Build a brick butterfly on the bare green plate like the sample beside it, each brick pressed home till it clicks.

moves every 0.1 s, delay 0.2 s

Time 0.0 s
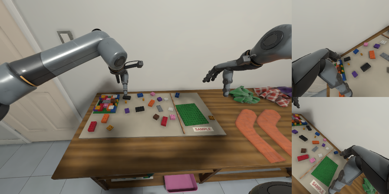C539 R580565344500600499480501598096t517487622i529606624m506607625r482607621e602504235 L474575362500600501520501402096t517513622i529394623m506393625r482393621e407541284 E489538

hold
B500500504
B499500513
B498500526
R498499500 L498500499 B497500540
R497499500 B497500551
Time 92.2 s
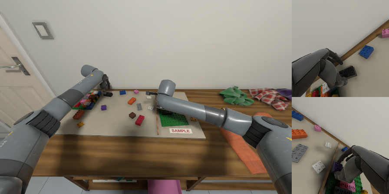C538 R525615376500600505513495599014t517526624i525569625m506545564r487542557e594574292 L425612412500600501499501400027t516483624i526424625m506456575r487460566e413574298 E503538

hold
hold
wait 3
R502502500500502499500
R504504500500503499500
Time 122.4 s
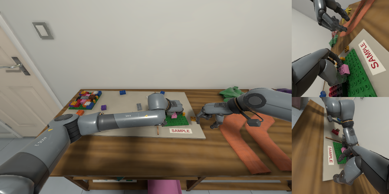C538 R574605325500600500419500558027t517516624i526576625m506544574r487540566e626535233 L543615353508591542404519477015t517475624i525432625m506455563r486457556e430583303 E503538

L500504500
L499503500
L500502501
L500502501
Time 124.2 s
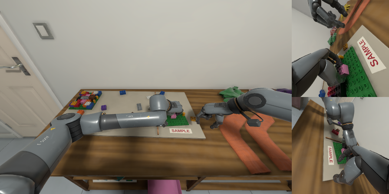C538 R574605325500600500419500558027t517516624i526576625m506544574r487540566e627535233 L543618355504590543404516476013t515473623i525433625m506455565r487458558e432582304 E503538

L499510503
Lt505477493i498523492
L499507502t501492498i499508498
L500504501t500501500i500499500
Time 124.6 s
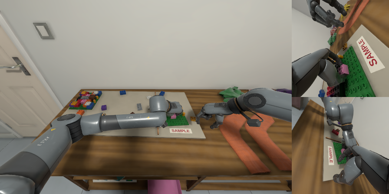C538 R574604326500600501419500558027t517516624i526576625m506544574r487540566e627535234 L543618355505590543404517476013t515473623i525433624m506455564r486457557e432583304 E503538

L500501501t500501500i500499500
L500498501t500501500i500498500
L500496500t500502500i500498500
Lt500503500i500497500
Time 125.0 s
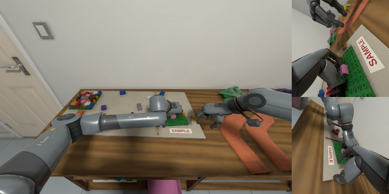C538 R574605325500600500419500558027t517516624i526576625m506544574r487540566e627535233 L543618354504591542404516476016t515476623i526431625m506455564r486457557e432583303 E503538

L500498500
Li500499500m500501502r500501502
Lt501501500m500500506r500502506
Lt502501500m500502507r500503507
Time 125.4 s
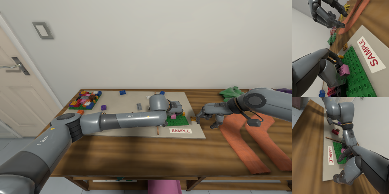C538 R574605325500600500419500558027t517516624i526576625m506544574r487540566e627535233 L543617355504590542404516476020t515478623i526428625m506455564r486457557e432582303 E503538

R499500500 L500499500m500501507r500502507
R496500500 L500493500m500500505
R493500501 L498487500t500503500i500497500m500499504r500500503
R492500502 L486484500499500500500t500504500i500496500
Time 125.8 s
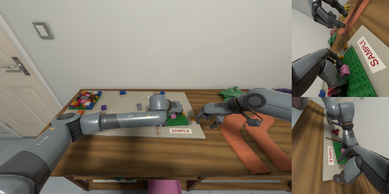C538 R574605325500600500419500558027t517516624i526576625m506544574r487540566e627535233 L543617355504591542404516476020t516479623i526428625m506457572r487460564e432582303 E503538

R491500502 L472485500497501501500
R486500503 L459489501496501501500i500498500
R482500504 L451494501496501500500
R480501504 L448497501495502500500
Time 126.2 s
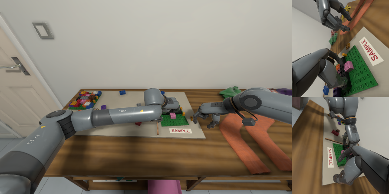C538 R570605326500600500419500558027t517516624i526576625m506544574r487540566e627537235 L535611354504592540404514477026t516483623i526425625m506456575r487460566e426578303 E503538

R477501505 L447499501495502501500
R466502508 L446499501495502501500e461479479
R454503511e497529537 L446500501495502501500
R447503512 L445499502495501501500
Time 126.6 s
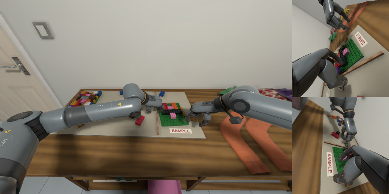C538 R561605329500600500419500558027t517516624i526576625m506544574r487540566e628543240 L512610355504594534403513478027t516483623i526424625m506456575r487460566e408572296 E503538

R445502513 L445499502495501501500
R446502512 L446499501495502501500
R447502512 L447499501495502501500
R448502512 L446499502495501501500
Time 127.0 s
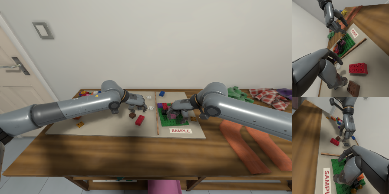C538 R538606334500600500418500558027t517516624i526576625m506544574r487540566e625556258 L488609355504596528403510479027t516483623i526424625m506456575r487460566e394564285 E503538

R447502512 L445499502495501501500
R446503512 L445499501495502501500
R449504512e463510535 L446499501495502501500e492488482
R453505511e464507530 L446498502495502501500e493489486
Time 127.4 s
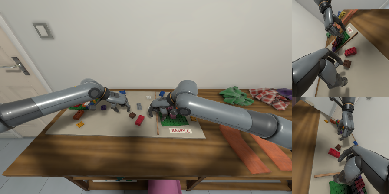C538 R514607339500600500418500558027t517516624i526576625m506544574r487540566e613567277 L465609355504598521402508481027t516483623i526424625m506456575r487460566e385558274 E503538

R460507509e468507523 L447499501495502501500e495493488
R473511506 L446499501495501502500e496495491
R485512504 L446499501495501502500e497497493
R495508502 L447498501495502501500e499498498
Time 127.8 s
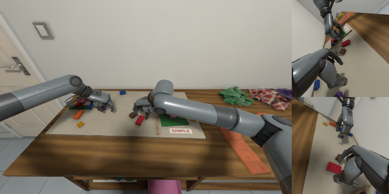C538 R495610343500600500418500558027t517516624i526576625m506544574r487540566e598571291 L441608355503599514402506484027t516483623i526424625m506456575r487460566e382553267 E503538

R499505500 L446498501495502501500
R501503500 L447499501495502502500
L448501501496501502500
L453503502496501502500
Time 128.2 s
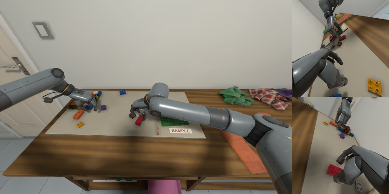C538 R492613344500600500418500558027t517516624i526576625m506544574r487540566e594573292 L420608355502600508401503485027t516483623i526424625m506456575r487460566e381552265 E503538

L459505501496501501500
R500500500 L472507501497501501500
L485509501
L494508500
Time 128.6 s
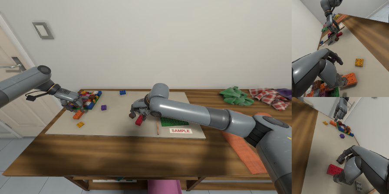C538 R492613344500600500418500558027t517516624i526576625m506544574r487540566e594573292 L398609355501600501401501487027t516483623i526424625m506456575r487460566e382555268 E503538

L498505500
L500502500
hold
hold
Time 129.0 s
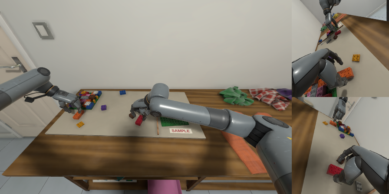C538 R492613344500600500418500558027t517516624i526576625m506544574r487540566e594573292 L395612356500600501401500488027t516483623i526424625m506456575r487460566e383557270 E503538

L500500500
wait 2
R500504500
R500508500
R500512500499500500500
R500513500t500504500i500498500
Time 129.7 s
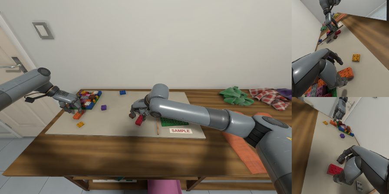C538 R492615344500600500418500558027t517516624i526576625m506544574r487540566e594574292 L395612356500600501401500488027t516483623i526424625m506456575r487460566e383557270 E503538

R500512499t500506500i499496500
R500509499
R500504500t500505500i499496500
R500501500t500505500i499496500
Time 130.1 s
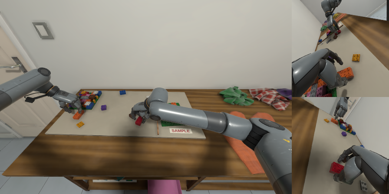C538 R492620344500600499418500558022t517520624i526573625m506544574r487540566e594576292 L395612356500600501401500488027t516483623i526424625m506456575r487460566e383557270 E503538

Ri499496500
Rt500505500i499496500
R500500500t500501500i500499500
Rt501505499i500496499m500500499r500500499
R500499500t501508498i499493498m500500497r500500497
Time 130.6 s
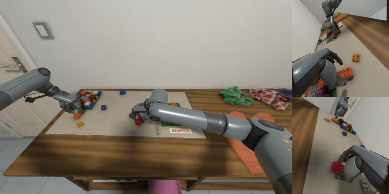C538 R492621344500600500418500558015t516525624i526569625m506544574r487540566e594577291 L395612356500600501401500488027t516483623i526424625m506456575r487460566e383557270 E503538

R500494500
R502488500t501508498i499492498m500500497r500500497
R510482500500497500500m500500497r500500497
R520479500500493500500m500500497
R531482501500490500500m500500497r500500497
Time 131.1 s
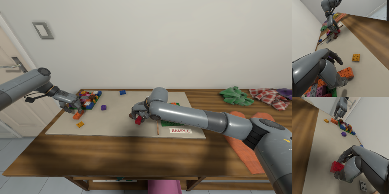C538 R492618344500600500418500558014t516526624i525569625m506544572r487540563e594576292 L395612356500600501401500488027t516483623i526424625m506456575r487460566e383557270 E503538

R541487501500487500500
R547493502499485500500m500500497r500500497
R549497502499484500500
R548499502500484500500
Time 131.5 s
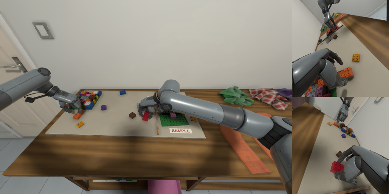C538 R505611345500600500411500546014t516526623i525569625m506544568r487540560e603570287 L395612356500600501401500488027t516483623i526424625m506456575r487460566e383557270 E503538

R547502501499485499500m500500497r500501499
R541505501499487499500e512495487
R533508501499489500500e508497491
R519512501m500501499r500501499
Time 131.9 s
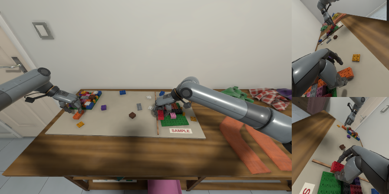C538 R526610345500600500403500524014t516526623i525569625m506544565r487540558e612567279 L395612356500600501401500488027t516483623i526424625m506456575r487460566e383557270 E503538

R507513501500498499500
R501509500500499499500
R500504500
R500502500
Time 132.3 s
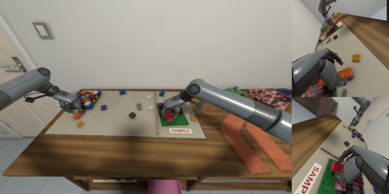C538 R535614346500600500401500514014t516526623i525569625m506545563r487542557e614567276 L395612356500600501401500488027t516483623i526424625m506456575r487460566e383557270 E503538

hold
R500501500
hold
hold
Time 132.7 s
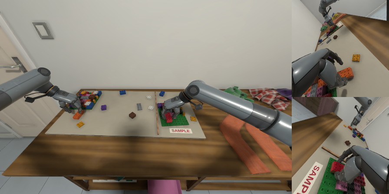C538 R535616346500600499401500513014t516526623i525569625m506545563r487542557e614568276 L395612356500600501401500488027t516483623i526424625m506456575r487460566e383557270 E503538

hold
hold
R503502502501502501500
R505504503502503502500
R504504502
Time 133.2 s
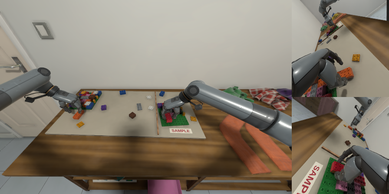C538 R535616346500600499401500514014t516526623i525569625m506545563r487542557e614568276 L395612356500600501401500488027t516483623i526424625m506456575r487460566e383557270 E503538

R501504501
R500503501
R500503501
R500502500
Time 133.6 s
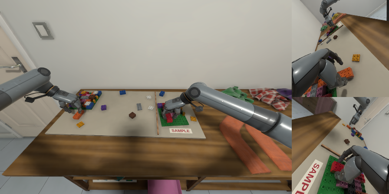C538 R536618347499600501401499516014t516526623i525569625m506545563r487542557e615569275 L395612356500600501401500488027t516483623i526424625m506456575r487460566e383557270 E503538

hold
hold
R500502500
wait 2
R500502500t503511498i499489498m500500501r500501500
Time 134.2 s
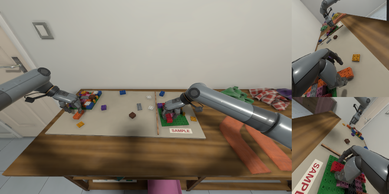C538 R536618347499600501401498516014t516526623i525568625m506545563r487542557e615569275 L395612356500600501401500488027t516483623i526424625m506456575r487460566e383557270 E503538

R500503500t503520495i498480494m500499502r500500501
R501505500t505530489i498471488
R501506500t505530489i498471488
R501508501t505531489m500501499r500501499
R501511501i498471488
R502512502
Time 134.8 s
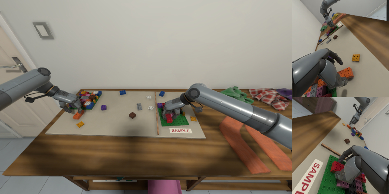C538 R536619347498600501401498516012t516527623i525567624m506544565r487542558e615569275 L395612356500600501401500488027t516483623i526424625m506456575r487460566e383557270 E503538

R502514502
R502516503
R503518503
hold
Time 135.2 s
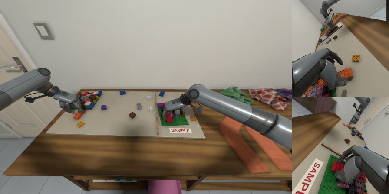C538 R536620348498600502401498516013t515527623i525567624m506545564r486543556e615570276 L395612356500600501401500488027t516483623i526424625m506456575r487460566e383557271 E503538

Rt503523492i498478492
R502513502t501508498i499492498
R502507501t500499500i500501500
R501502500t500499500
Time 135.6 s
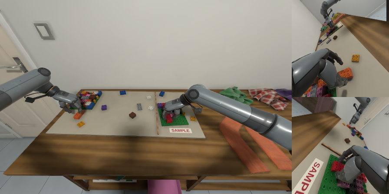C537 R537620349498600502401498516012t516527623i525567624m506545564r486543556e615570276 L395612356500600501401500488027t516483623i526424625m506456575r487460566e383557271 E503538

R500497499t500498500i500501500
R500496499t500498500i500501500
R500496500t500497500i500502500
Ri500502500
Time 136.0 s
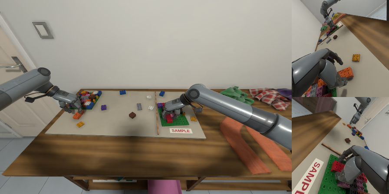C538 R536620347499600501401499516016t515525623i526570624m506545564r486543556e615570274 L395612356500600501401500488027t516483623i526424625m506456575r487460566e383557269 E503538

Rm500500501 L501500500
Rt501498500i500500501m500499505r500499504
Rm500498507r500499505
Rm500499508r500499505 L499501500
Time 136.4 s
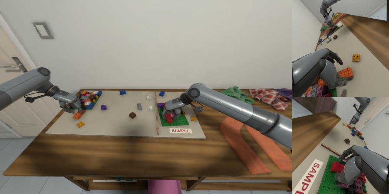C538 R536619347499600501401499516019t515523623i526572625m506545564r486543556e615569275 L395612356500600501401500488027t516483623i526424625m506456575r487460566e383557270 E503538

Rt501499501m500500506r500499505 L500504500
Rr500499505 L501508500
Rm500500502r500499504 L501511500
L500513499t501497500i500502500
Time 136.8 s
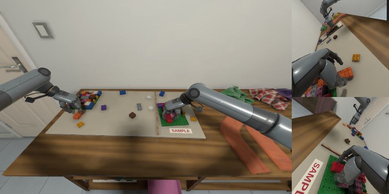C538 R536619347499600501401499516020t516521623i526572625m506544572r487542562e615569275 L395613356500600501401500488027t516483623i526424625m506456575r487460566e383557270 E503538

Rm500500501r500499501 L500512499t500495500i499505500e500499501
L500509500e500499500
L500504500t500496500i500505500
Lt500497500i499505500
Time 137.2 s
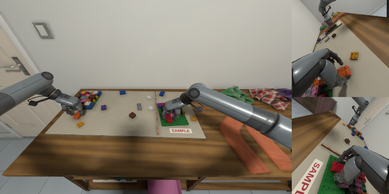C538 R536619347499600501401499516021t517521624i526572625m506544574r487541566e615569275 L395618356500600501401500488024t517481623i526426625m506456575r487460566e383558270 E503538

Li499505500
Lt500497500i500505500
Lt501500500i500502499
Lt501496499i500505498m500500498r500500499
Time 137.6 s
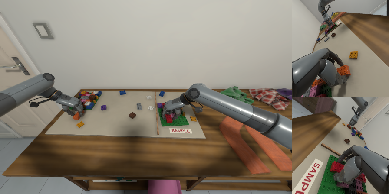C538 R536619347499600501401499516021t517521624i526572625m506544575r487540566e615569275 L395619356500600501401500488017t517477623i525432625m506456575r487460566e383559270 E503538

R500499500 L500499500t501493499i500507498m500500497r500500497
R500493500 L500494500
R501486499500501500500t500499500i500501500 L503486500m500500497r500500497
R509481494500505500500t500496500i500504500 L513480499t500493499m500500497r500500497
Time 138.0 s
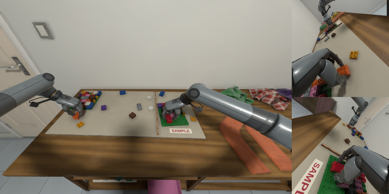C538 R536619347499600501401499516021t517521624i526572625m506544575r487540566e615569275 L395619356500600501401500488016t517477623i525434624m506456573r487460565e383559270 E503538

R517480488500509500500 L525478498500499500500i500507499m500500497r500500497
R525482483499513500500 L538482497t501493499m500500497r500500497
R531486481499516500500e523475462 L547489497500499500500
R534489480500518500500 L552495497500498500500m500500497r500499497
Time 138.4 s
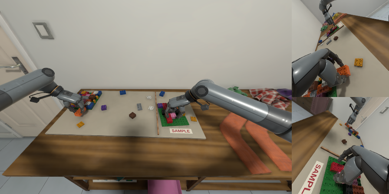C538 R541611344499600501403499525026t517517624i526575626m506544575r487540566e618565270 L403611355500600501401500487015t516476623i525433625m506456569r487460561e382556268 E503538

R533490480500518500500 L553498497
R533491479499518500500 L554500497500498499500m500500497r500499498e502500504
R533490479499518500500 L554500497e504500509
R534491479499518500500 L555500497500499500500m500499498r500499499e506502511
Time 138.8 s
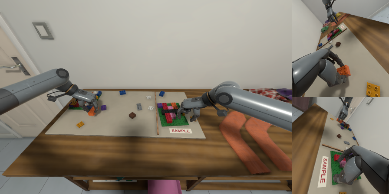C538 R556606335499600501414499550026t517517624i526575626m506544575r487540566e627554253 L425609354499600501401500485015t516476623i525434625m506456566r487459558e382554268 E503538

R533492480499518500500 L555499497501498500500e506504512
R530493482500517499500 L554499497e508504515
R527497484500514499500 L554499497500498499500
R519504488499510500500 L553501497
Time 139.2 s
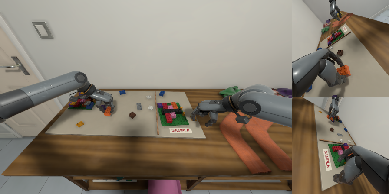C538 R570602326499600501431499572026t517517624i526576626m506544575r487540566e627536233 L449609353499600501402500482016t516476623i525434625m506455564r487458557e384555272 E503538

R511507494499506500500 L554500498500498499500
R505508497 L554500498
R502505499 L555499497501499500500
R500503500500500500500 L554499497501498500500e524504525
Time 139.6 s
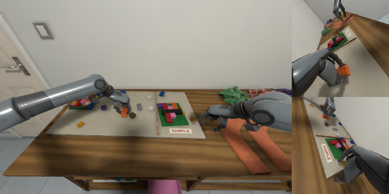C538 R577603322500600500441500581026t517517624i526576626m506544575r487540566e622525224 L473609352500600500402500479016t516476623i525434625m506455564r487458557e390558281 E503538

L554500496
L553500497501498500500
L554500497
L554499497500498499500
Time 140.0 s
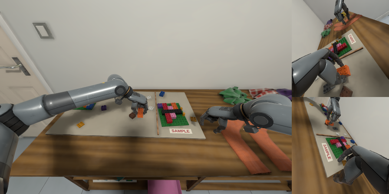C538 R577605322500600500441500581026t517517624i526576626m506544575r487540566e622526225 L494609351500600500403500478016t516476623i525434625m506455564r487458557e400561292 E503538

L554499497500498499500e535502520
L553500497e539501519
L554499497501498500500e542502517
L553500498e543501514
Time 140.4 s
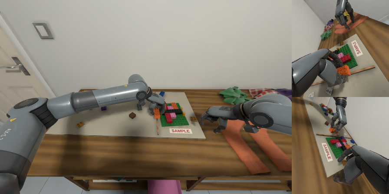C538 R577605322500600500441500581026t517517624i526576626m506544575r487540566e622526225 L521609349500600500403500475016t516476623i525434625m506455564r487458557e415563302 E503538

L551501498501498499500e543500511
L547504498
L540507498
R500500500 L525511499500499500500
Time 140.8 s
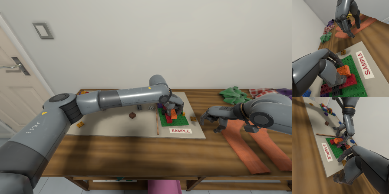C538 R577605322500600500441500581026t517517624i526576626m506544575r487540566e622526225 L544609348501600501404501472016t516476623i525434625m506455564r487458557e434563308 E503538

L511513500
L502510500
L499506500
L499503500
